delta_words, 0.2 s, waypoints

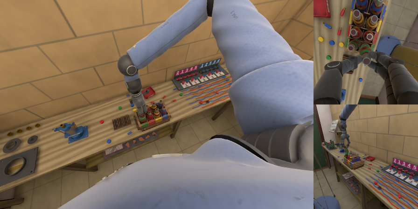R -113 668 385, 1 100 -2, 56 -2 -83, 13, tips 0 -20 176, 15 16 178, -15 16 177. Base. Head -15 57. Camera 1725, 0 84 54, 100 0 0

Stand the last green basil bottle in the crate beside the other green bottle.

R down 20 close 13t500518492i500483493m500487494
